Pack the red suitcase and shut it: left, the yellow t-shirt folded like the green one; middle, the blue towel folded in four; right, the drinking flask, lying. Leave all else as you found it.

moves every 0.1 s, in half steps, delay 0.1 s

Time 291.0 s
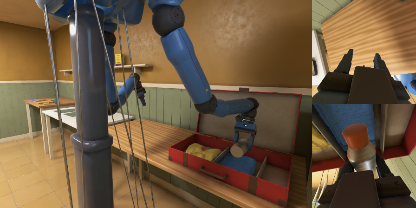C509 R614589447477594475573500432059e557526424 L477549569522584550532542415060e436541477

B502455500
B502459500
B502464500
B501471500
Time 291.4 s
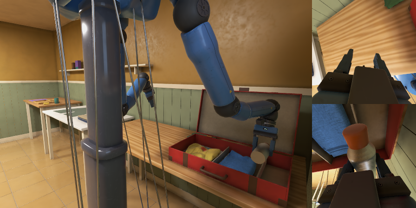C509 R630589434477594475573500432059e573526411 L493549556522584550532542415060e452541464

B501477500
B501483500
B501490500
hold
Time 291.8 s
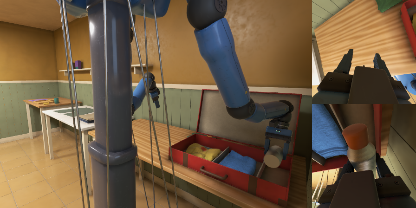C509 R638589427477594475573500432059e581526404 L502549549522584550532542415060e460540457

hold
hold
hold
hold
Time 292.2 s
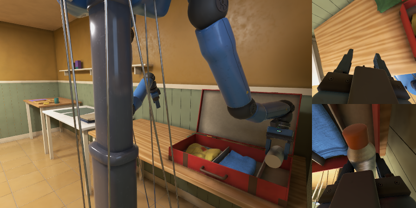C509 R638589427477594475573500432059e582526403 L502549549522584550532542415060e461541457

hold
R505508502500498500500
R507514508500496500500
R507516512500496500500
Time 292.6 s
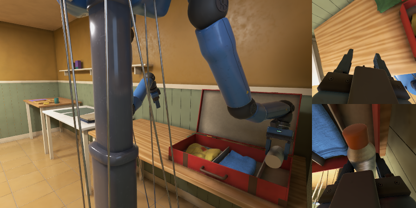C509 R639590427477594475574500432059e583525404 L502549548522584550532542415060e461541456

R507514512502496499500
R505508507
hold
hold
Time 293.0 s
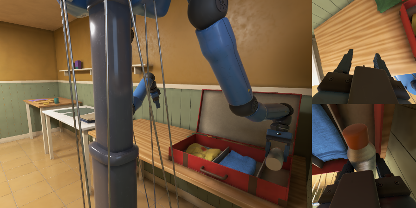C509 R640593429478594475575500434059e584524405 L502549549522584550532542415060e461541456

R499498498
hold
R498508501e501508502 L498510501e500510500
R498524501e501524502 L498526501e500526500
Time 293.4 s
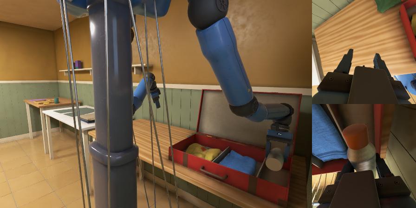C509 R640593429478594475575500434059e584525405 L502549549522584550532542415060e461541456

R500538500e503536501 L500540500e499538498
R500548500e503538501 L500548500e498540496
R500546500e503538501 L500546500e498540496
R500538500e501538502 L500538500e500540500
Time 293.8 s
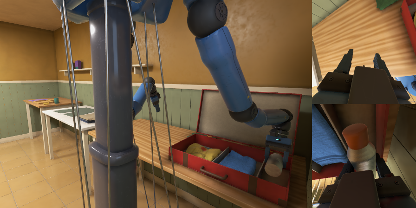C509 R640602429478594475575500434059e585531405 L502558549522584550532542415060e461548456

R500534500e503538501 L499536498e500540500
R500528500e500540500 L500530500e502540504
R500514500e497532499 L500516500e503530507
hold
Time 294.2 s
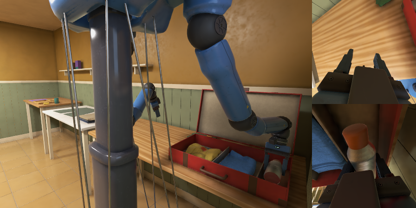C509 R640610429478594475575500434059e584540405 L502566549522584550532542415060e461556456

hold
hold
hold
hold
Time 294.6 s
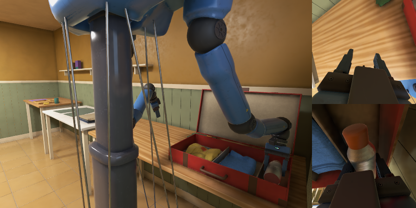C509 R640610429478594475575500434059e584541405 L502566549522584550532542415060e461558457

R500502500
R498504501
R498506501
R498508501
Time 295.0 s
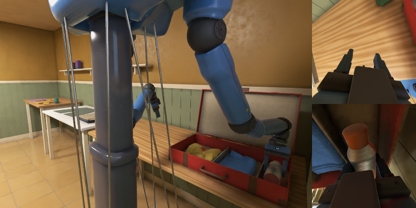C509 R640611429478594475575500434059e584541405 L502566549522584550532542415060e461558456

R498510501
R498510501
R500510500
R500508500
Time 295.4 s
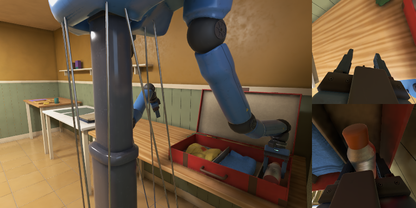C509 R640613429478594475575500434059e585541406 L502566549522584550532542415060e461558456

R500508500
R500510500
R499510498
R499510498
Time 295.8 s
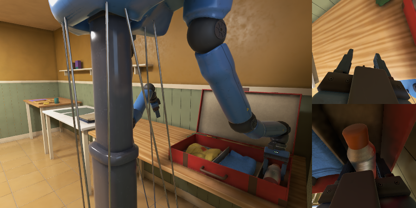C509 R640616429478594475575500434059e585540406 L502566549522584550532542415060e461558456

R497510499
R500508500
R500510500
R500510500
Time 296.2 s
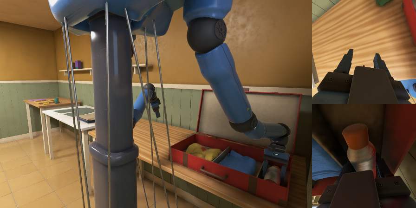C509 R640618429478594475575500434059e586540406 L502566549522584550532542415060e461558456

R500508500
R500508500
R500506500
R500498500
